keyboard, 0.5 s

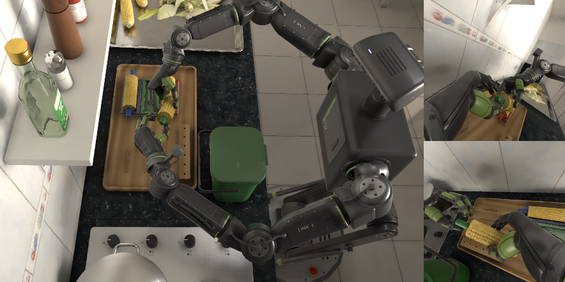R -66 1072 763, 36 61 -71, -91 41 -11, 39, tips 12 23 124, 23 77 125, 6 78 125, -10 43 56, -22 42 51. L -86 1033 681, 29 38 88, 86 31 -42, 28, tips 15 -24 124, 24 -68 125, 6 -67 125, -10 -40 64, -22 -39 58. Base. Camera 1227, 6 86 51, 100 -7 0

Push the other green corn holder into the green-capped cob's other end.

R> a4 f4 w8 i1 j2 x15 L> a5 r12 s27 k1 q1 z22 thumb 0 17 0 index 0 -17 1 middle 0 -18 1 little 1 0 1
